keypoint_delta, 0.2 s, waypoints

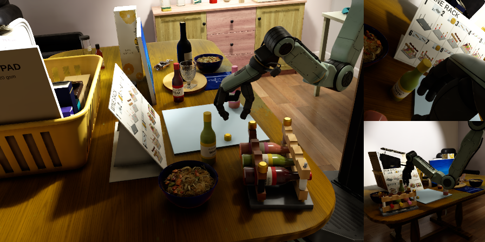R 139 495 950, -1 100 -1, -98 0 19, 35, tips 20 29 148, 31 83 149, 9 84 150, -14 48 80. Base. Camera 666, -3 47 88, 100 6 0

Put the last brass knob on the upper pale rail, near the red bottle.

R495523546500501507499501496t500500500i500500500m500500500r500500500 B500500500
